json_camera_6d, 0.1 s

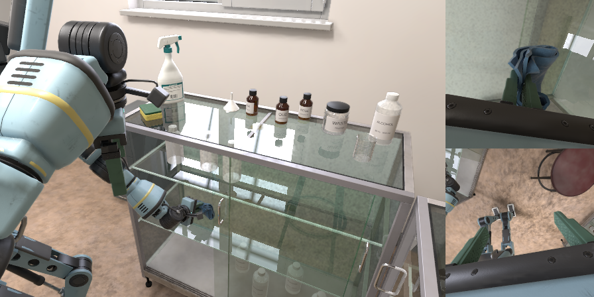R -184 34 548, 0 86 51, 28 49 -83, 110. L -102 257 1383, 47 -6 88, -20 96 18, 9. Camera 1453, 0 -86 -50
{"right": {"position": [-0.184, 0.034, 0.548], "rotation": [0.959, -0.143, 0.246, 0.284, 0.486, -0.826], "gripper": 0.110}, "left": {"position": [-0.102, 0.257, 1.383], "rotation": [0.858, 0.257, -0.445, -0.198, 0.964, 0.175], "gripper": 0.009}}

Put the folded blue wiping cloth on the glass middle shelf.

{"right": {"position": [-0.184, 0.034, 0.548], "rotation": [0.959, -0.143, 0.246, 0.284, 0.486, -0.826], "gripper": 0.110}, "left": {"position": [-0.113, 0.282, 1.387], "rotation": [0.860, 0.253, -0.442, -0.242, 0.967, 0.082], "gripper": 0.005}}
